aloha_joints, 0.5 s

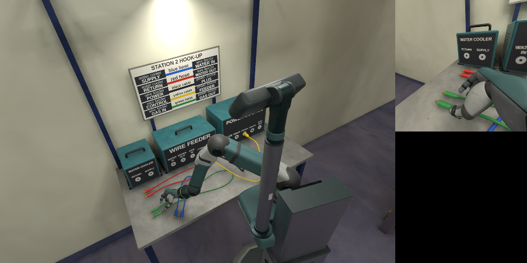R joints -63 54 108 -37 58, 319 580 913, -23 66 -71, 94 34 1, 23, tips 15 20 124, 15 73 125, 6 43 74. Torso joints 722. Base. Camera -477 459 1977, 79 -13 -59, -24 -97 -10
[-1.092, 0.942, 1.877, -0.648, 1.016, 0.24, 0.015, 0.020, 0.124, 0.015, 0.073, 0.125, 0.006, 0.043, 0.074, 0.722, 0.000, 0.000, 0.000]

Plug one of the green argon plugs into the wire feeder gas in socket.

[-1.130, 1.069, 1.714, -0.609, 0.955, 0.11, 0.016, 0.033, 0.122, 0.016, 0.061, 0.123, 0.006, 0.043, 0.073, 0.722, 0.000, 0.000, 0.000]
